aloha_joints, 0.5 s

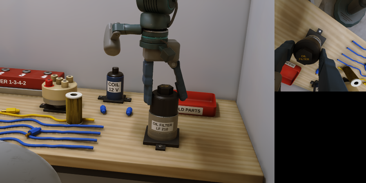R joints 21 46 93 0 41 -35, 588 -215 111, 0 0 -100, -25 97 0, 71. Torso joints 254. Camera -270 -270 429, 94 10 -33, 12 -99 4
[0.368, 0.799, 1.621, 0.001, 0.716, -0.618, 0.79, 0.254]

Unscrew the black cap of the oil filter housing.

[0.418, 0.787, 1.648, -0.002, 0.717, -1.684, 0.68, 0.254]
